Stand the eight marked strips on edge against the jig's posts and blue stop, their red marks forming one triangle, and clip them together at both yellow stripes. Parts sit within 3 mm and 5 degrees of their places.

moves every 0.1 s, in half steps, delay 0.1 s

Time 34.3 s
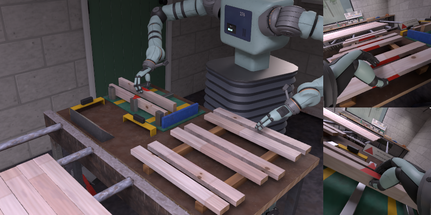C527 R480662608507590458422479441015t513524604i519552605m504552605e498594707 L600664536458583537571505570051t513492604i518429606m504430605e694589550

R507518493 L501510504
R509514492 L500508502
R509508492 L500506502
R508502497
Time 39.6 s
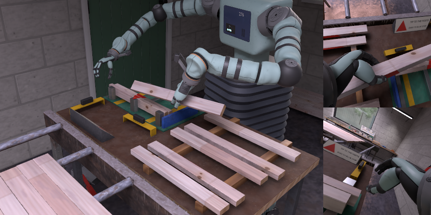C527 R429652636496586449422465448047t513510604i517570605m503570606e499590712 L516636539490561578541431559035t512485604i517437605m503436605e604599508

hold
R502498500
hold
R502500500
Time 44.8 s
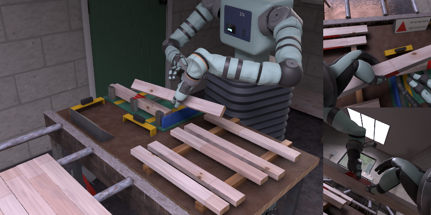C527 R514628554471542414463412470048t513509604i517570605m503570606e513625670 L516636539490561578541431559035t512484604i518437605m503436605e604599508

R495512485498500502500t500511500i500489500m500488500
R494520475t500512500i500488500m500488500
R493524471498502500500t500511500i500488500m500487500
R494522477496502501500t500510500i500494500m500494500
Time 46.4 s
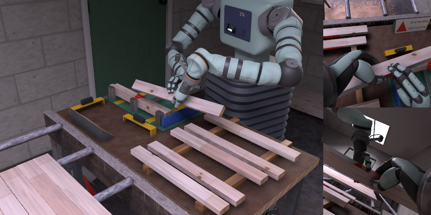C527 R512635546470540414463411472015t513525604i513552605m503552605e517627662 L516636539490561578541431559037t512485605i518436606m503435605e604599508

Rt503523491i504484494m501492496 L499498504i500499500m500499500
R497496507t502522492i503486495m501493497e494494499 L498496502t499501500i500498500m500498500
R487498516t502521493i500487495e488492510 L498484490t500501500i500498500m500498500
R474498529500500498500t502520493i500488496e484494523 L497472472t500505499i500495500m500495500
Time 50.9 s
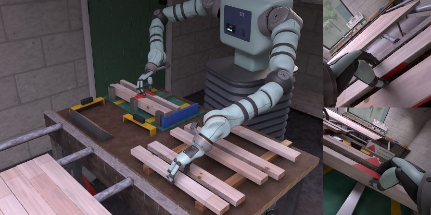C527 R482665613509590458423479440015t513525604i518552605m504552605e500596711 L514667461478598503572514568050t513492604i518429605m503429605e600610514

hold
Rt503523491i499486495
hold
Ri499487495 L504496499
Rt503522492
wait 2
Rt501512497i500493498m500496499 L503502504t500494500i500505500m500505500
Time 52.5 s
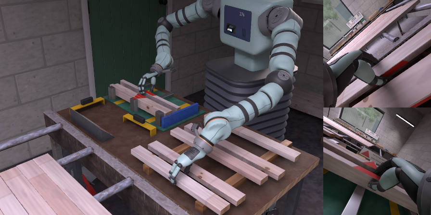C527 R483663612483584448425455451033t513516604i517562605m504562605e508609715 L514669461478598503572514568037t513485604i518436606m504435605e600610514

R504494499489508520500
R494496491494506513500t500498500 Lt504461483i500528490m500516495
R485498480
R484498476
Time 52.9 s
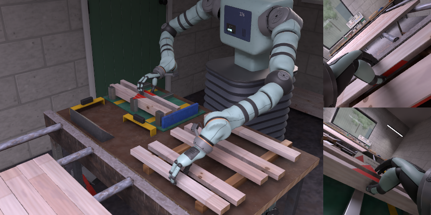C527 R481662609473579445428445457047t513509604i517569605m504569605e511615714 L514669461478598503572514568036t513484604i519436605m504436605e600610514

R484496478 L500494502
R487498480 L501476504
R491498481 L501454506
R497496484 L504440522504500497500
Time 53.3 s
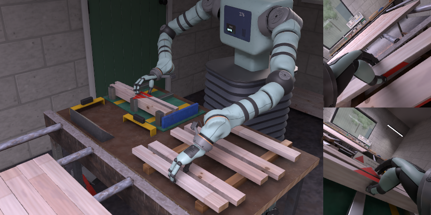C527 R478662604473579445428445457048t513509604i517569605m504569605e510616709 L514663461478598503572513569036t512485604i519437605m504436605e602609513

R502494489t500502501 L503436542509498492500t506460483i498526491
R513488506e496494503 L503444566516496487500
R525478516e499488516 L500454585519496483500
R533452505496498503500e496486513 L500460597521496480500
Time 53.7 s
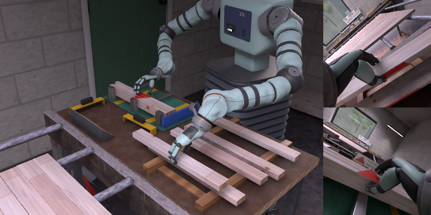C527 R482659605473579445429445457046t513510605i517569605m504569605e509615710 L515652477488598514570498571036t512485604i520437605m504436605e607605510

R538430484495496505500t500499499e491488497 L501460603525494480500
R543432456491494508500e492504475 L501462605525494478500
R548444433486490512500e496524454 L499464606525494478500
R550454425482488515500e503532445 L499468606525494478500
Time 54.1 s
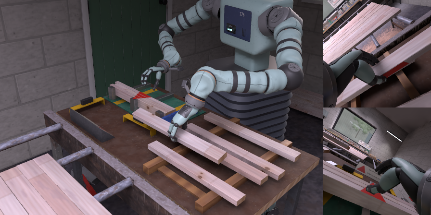C527 R491645593470572437436436458047t513509604i517569605m504569605e508616705 L515645500503595531564475572036t512485604i520437605m504436605e605602509

R550458423482488515500e506532438 L499468606527494477500
R550460423483488517500e507528434 L500468608527494477500t507460483i497526491m500515496
R552462422482488515500e507524432 L502470609525494478500
R552462422480488515500e509520430 L502472607525494478500
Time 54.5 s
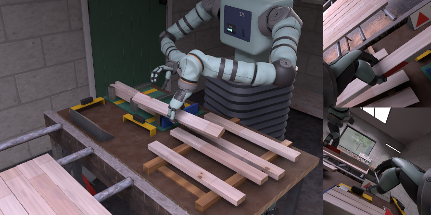C527 R502637575469559426447424462047t513509604i517569605m504569605e510623691 L516639523516587548554452569035t515485604i516437605m503437605e597598509

R550462423480488515500e510516427 L501476601525496478500
R548464425482488515500e512512427 L499480581519496483500
R547466429484488515500e513506431 L500484559514496488500
R537472445488490512500e511502445 L501490532t501459482m501512496
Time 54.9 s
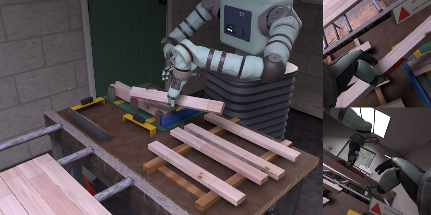C527 R511630560469547417459415468047t513509604i517569605m504569605e512625675 L516636538523578558546439564035t517485604i516437605m503438605e590595511

R526480463491492508500e506500461 L502494512504500497500
R515490483e503498479
R506494497 Lt500459482
hold
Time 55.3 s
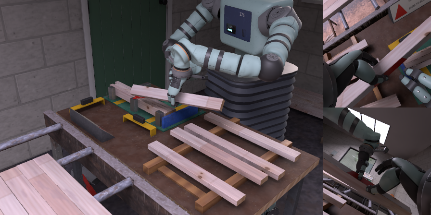C527 R515628554471542414463412469047t513509604i517569605m504569605e513625670 L516636539524577559546437563035t516485604i516437605m503437605e589595511

Lt499460482
hold
hold
L500496502
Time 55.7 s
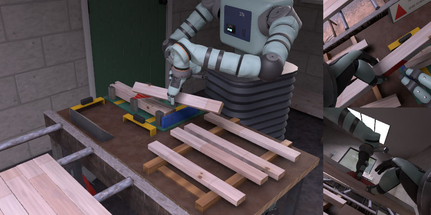C527 R515628554471543414462413469047t513509604i517569605m504569605e513625670 L516636539524577559546437563036t512485604i516437605m504436605e589595512

R499498504 L499496504
hold
hold
hold
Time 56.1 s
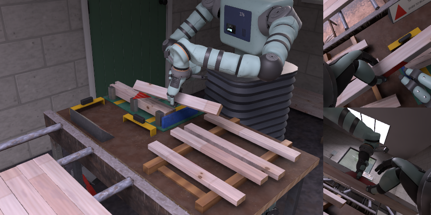C527 R514628555471543414462413469047t513509604i517569605m504569605e513625670 L516636540524577559546437563036t511485604i516437605m504436605e589595512

R499504494498500502500t500504500i500497500m500497500 L502496502
R495512485496502503500t500509500i500492500m500492500
R494520475494502501500t500513500i500488500m500488500
R493524471494500501500t500511500i500488500m500488500
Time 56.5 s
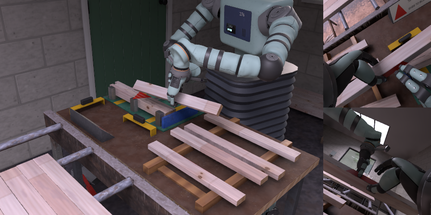C527 R513631551469540414463411472034t513516604i517562605m504562605e515627667 L516636540524577559546437563036t511485604i516437605m504436605e589595512

R494522475496500501500t500510500i500489500m500489500
R495516483496502501500t500507500i500496500m500495500
R497506492t500502500i500501500m500500499
Rt501505499i500495499m500498499
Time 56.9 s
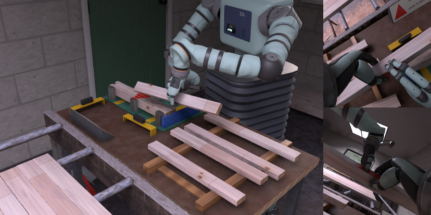C527 R512635546469537413464410475019t513524604i517556605m504555605e518628662 L516636539524577559546437563036t511484604i516436605m504436605e589595512

Rt502520493i500484495m500491497
Rt504532484i499475489m500486494
Rt505535481i499475488m500486494
Rt505536480i498474487m501485493
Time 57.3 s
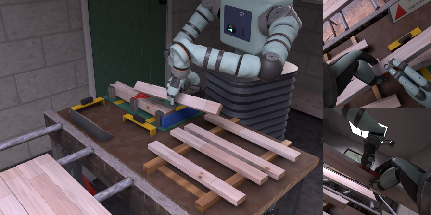C527 R512635546469538413463411474015t513526604i518553605m503553605e518627662 L516636540524577559546437563036t511484604i516436605m504436605e589595512

Rt505535481
Rt504533482i499475488m501485494
Rt503530486i499477490m500487495 Lt503469490i501521495m500511498
Rt503526488i499480492m500488495 L501496504t501489498i501507499m500504499
R499496504t502523490i499482493m501490495 Lt500501500i500499500m500499500
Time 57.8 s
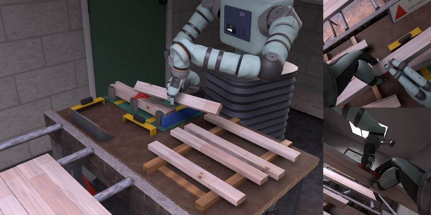C527 R512635546469538413463411474015t513526604i517553605m503553605e518627662 L516636539524577559546437563036t511484604i517436605m504436605e589595512

Rt502520493i499485495m501491497 L499496506t500501500i499499500m500499500
R497498507t501517494i498487495m501492497 L498494502t500501500i499498500m500498500
R487498516i499488496m500493498 L498484490t500502500i499498500m500498500
R474500529500500500500t502517495i500490497m500494498 L500474474500500502500t500506500i500495500m500495500
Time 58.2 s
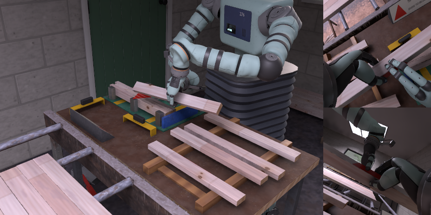C527 R511635547469538413463410474015t512524604i517552605m504552605e517627664 L515635539524577559546437563041t511487604i516434605m504433605e589594512

R463502549505500495500t502518494e471488545 L513478459497500509500t501508500i501493500m500493500
R456504566511502490500t503520493i500489496m500494497e464482565 L534488448492500515500t501505500i501495500
R464506575516502485500e467482572 L556508448490502524500t501502500i501499500m500498500
R474508577519502481500e474480575 L571526452491502530500t501499500i501502500m500502500
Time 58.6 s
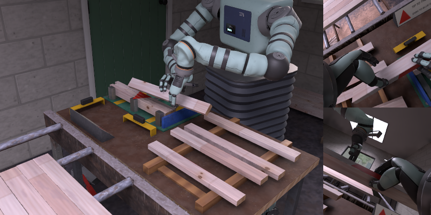C527 R502637559470544416459414469016t512523604i518551605m503552605e511624677 L519632529517581557551444565054t512493604i517427605m504427605e601595507

R481508578521502478500t503522493i499488496e476474573 L576534455491502532500
R483508578521504478500t503524491i499487495m501493497e475466569 L572534458489500530500
R481510578523504478500e474458565 L566534461490500528500e610512506
R479510579525502478500t503523492e476452563 L563532463490502526500e603506511
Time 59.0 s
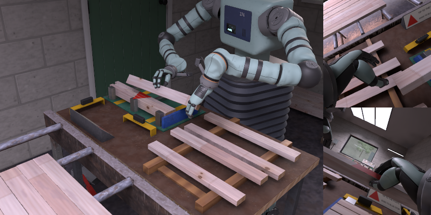C527 R497641578478564426443430456015t512524604i518551605m504552605e505617693 L536642517495587549564464568050t513492604i518429605m504429605e628600506

R479510579525502478500t503522492e478444560 L563532465490502526500e599508520
R479512579523504478500e479440558 L565532465492500526500e594512529
R479512579524504476500 L565534465492500526500
R479510579524504476500 L565534467492500526500
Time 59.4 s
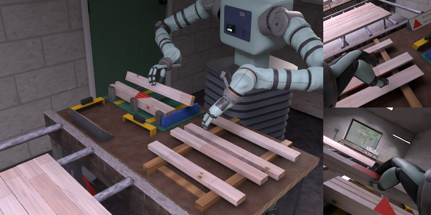C527 R493644595490579440432450447015t512524604i518551605m504552605e501604706 L549649509478587544570483569050t513492604i518429605m504429605e650602512

R477510579525502478500i499488495m500494498 L562532469492500524500
R477514579523502478500e493426542 L556530472491500522500
R480524572521504478500 L549526476493500519500
R482534562519502483500 L541524481493500517500
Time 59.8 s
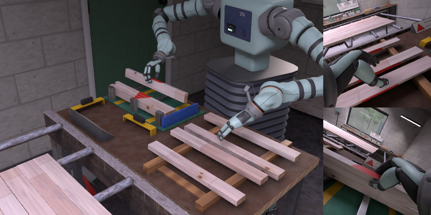C527 R489648611501588452425469442015t512524604i517551605m504552605e500590716 L560655502465585539572497570050t513492604i518429605m504429605e664604521

R487538543512502490500t504523491i500487495m500493497 L530528487494500511500
R494532523505502495500 L519528491497500507500
R499518508 L510518496
hold
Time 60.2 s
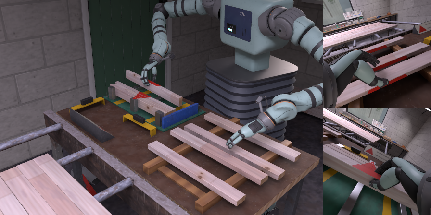C527 R487656618507591459422479441015t512524604i517552605m504552605e501590717 L566661499458583536572505570050t513492604i518429605m504429605e667606524

hold
hold
hold
hold
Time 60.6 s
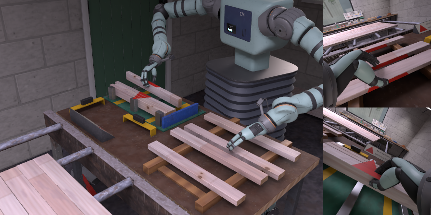C527 R487656618507591459422479441015t513524604i517552605m504552605e501590717 L566662499459583536572505570050t513492604i518429605m504429605e667606524

hold
hold
R501506496498498500500 L501502504
R503516491494496501500 L499508508
R503522491494496501500 L499510508
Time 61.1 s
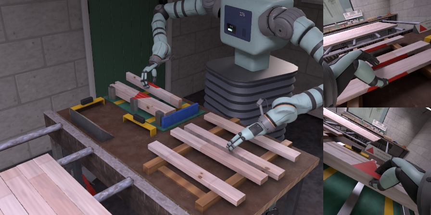C527 R487658617507590458423478440015t513524604i517552605m504552605e501592717 L565663500459584536572505569050t513492604i518429605m504429605e667607525

R503522491494496499500 L499510506
R503520491 L499510504
R507518493498498500500 L501510504
R509512492 L500510502
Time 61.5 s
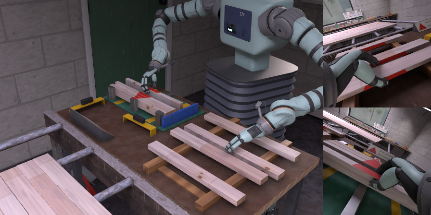C527 R488664615509589455424476439015t513524604i517552605m504552605e503598715 L565666501459584536572505569050t513492604i518429605m504429605e666609525

R509508492e498508490 L500506502
Re497502492
L500504502
Rt504524491i500485495 L500504500502502500500
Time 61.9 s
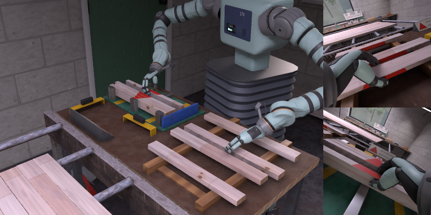C527 R488665614508589455425476439015t512524604i517552605m504552605e502599714 L565666501458584535571506570050t513492604i518429605m504429605e666610526

Ri500485494
L500504502m499500501
Rt503518494i500489496m500494498 Lt500497500i500503500m499502501
Rt501506498i500496499m500498499 L501508504t500495500i500505500m499505500
R506496497498500500500t500499500i500501500m500501500 L503514504t500495500i500505500m499505500
